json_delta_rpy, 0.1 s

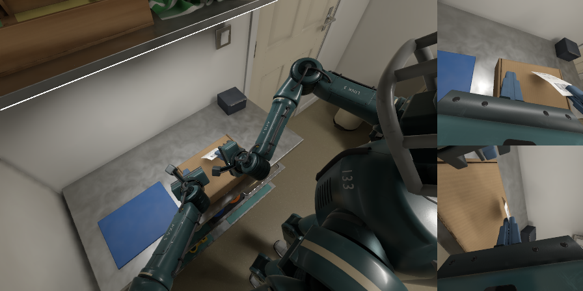R 460 70 180, 78 -8 -62, 61 -6 79, 0. L 498 194 152, 71 -32 -63, -26 -95 19, 0. Base. Camera 166 344 788, 43 -40 -81, -70 -71 -2

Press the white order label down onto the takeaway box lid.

{"left": {"position": {"x": 4.7, "y": -7.1, "z": -0.4}, "rotation": {"roll": -0.8, "pitch": 2.3, "yaw": -1.8}}}
